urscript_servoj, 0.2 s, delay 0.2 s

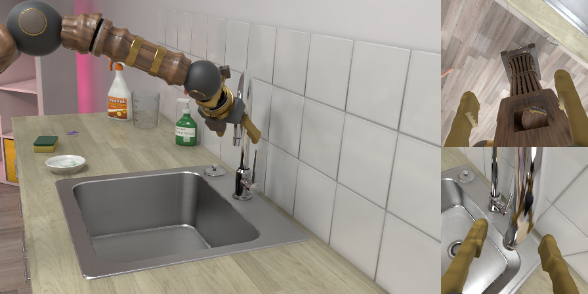R joints 138 32 -53 64 74 -50 -85, 520 -713 1148, 75 -13 -64, -18 -98 0, 70. L joints 154 -15 31 43 -2 -107 34, 433 -12 1353, 0 0 -100, 0 -100 0, 100. Torso joints 419. Camera -490 -1005 1439, 91 30 -30, 32 -95 4
servoj([2.4159, 0.5588, -0.9206, 1.1096, 1.2920, -0.8661, -1.4793]) # right
rq_move(77) # right
servoj([2.6880, -0.2629, 0.5480, 0.7463, -0.0418, -1.8671, 0.5898]) # left
rq_move(0) # left
set_torso([0.419])

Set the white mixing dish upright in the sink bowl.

servoj([2.5240, 0.3726, -0.9440, 1.4885, 1.3193, -0.8250, -1.4611]) # right
rq_move(92) # right
servoj([2.6848, -0.2625, 0.5470, 0.7459, -0.0427, -1.8653, 0.5884]) # left
